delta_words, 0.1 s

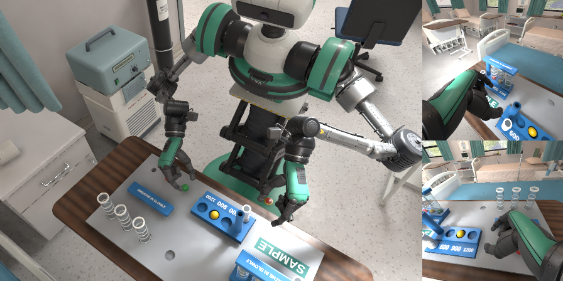R -80 795 488, 47 75 -46, -69 -1 -72, 20, tips 15 22 124, 15 71 125, 7 43 74, -10 40 66, -21 39 59. L 139 707 352, -55 81 -22, -37 0 93, 36, tips 15 -11 124, 15 -82 126, 7 -43 74, -10 -40 66, -22 -39 60. Base. Camera 1742, 0 78 63, 100 0 0

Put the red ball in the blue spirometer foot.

R left 38 down 2 away 35 tipaway 0 close 1t500501500i500500500m500500500r500500500l500501499 L right 0 open 1t501500500i500500500m500500500r500500499l500500500 B500500500
